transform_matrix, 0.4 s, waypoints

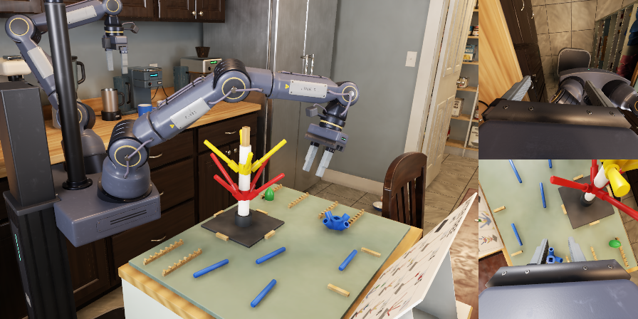R 428 -564 199, -40 5 -92, 11 99 1, 40. L 251 250 407, 0 0 -100, 0 -100 0, 110. Base. Camera -404 -1168 580, 64 70 -33, 74 -67 2
right matrix: -0.910 0.112 -0.400 0.428 0.100 0.994 0.050 -0.564 0.403 0.006 -0.915 0.199; gripper: 0.040
left matrix: 1.000 0.000 -0.002 0.251 0.000 -1.000 0.001 0.250 -0.002 -0.001 -1.000 0.407; gripper: 0.110
base: 0.000 0.000 0.000

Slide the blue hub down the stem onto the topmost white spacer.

right matrix: -0.830 -0.334 -0.447 0.457 -0.295 0.943 -0.157 -0.567 0.473 0.001 -0.881 0.166
